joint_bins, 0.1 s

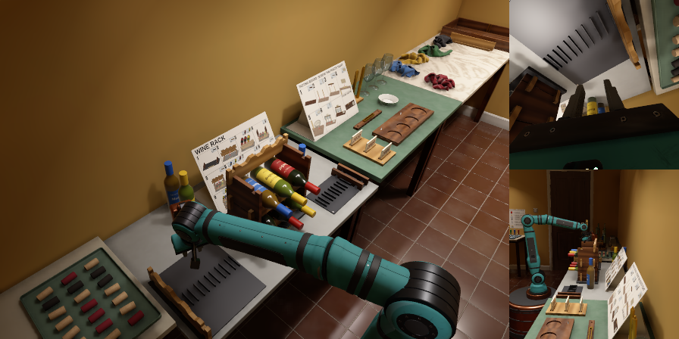R joints -20 -11 114 -14 62 41, 580 135 181, 33 -10 -94, 29 96 -1, 36. Base. Camera -64 462 1085, 57 -52 -64, -66 -75 1

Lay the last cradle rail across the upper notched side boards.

122 129 133 130 121 121 83 128 128 128
